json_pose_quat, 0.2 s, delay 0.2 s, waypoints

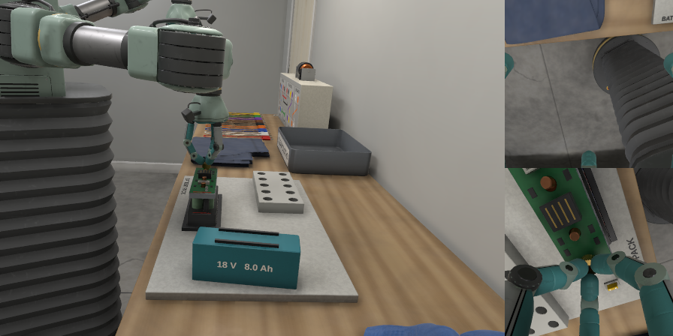R 383 -265 120, 0 0 -100, -20 98 0, 6, tips 0 -10 144, 13 4 145, -9 6 145. L 440 104 331, 0 0 -100, 0 -100 0, 142, tips 0 82 147, 71 -41 147, -71 -41 147. Base. Camera 60 -1074 379, 46 83 -30, 88 -47 6
{"right": {"position": [0.383, -0.265, 0.120], "rotation": [0.002, -0.101, 0.995, 0.000], "gripper": 0.006, "thumb": [0.000, -0.010, 0.144], "index": [0.013, 0.004, 0.145], "middle": [-0.009, 0.006, 0.145]}, "left": {"position": [0.440, 0.104, 0.331], "rotation": [0.000, 1.000, 0.000, -0.001], "gripper": 0.142, "thumb": [0.000, 0.082, 0.147], "index": [0.071, -0.041, 0.147], "middle": [-0.071, -0.041, 0.147]}, "base": [0.000, 0.000, 0.000]}

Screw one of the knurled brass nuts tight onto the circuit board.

{"right": {"position": [0.382, -0.265, 0.110], "rotation": [0.000, -0.023, 1.000, -0.001], "gripper": 0.019, "thumb": [0.000, 0.011, 0.130], "index": [-0.018, -0.010, 0.122], "middle": [0.018, -0.011, 0.121]}, "left": {"position": [0.440, 0.103, 0.331]}}
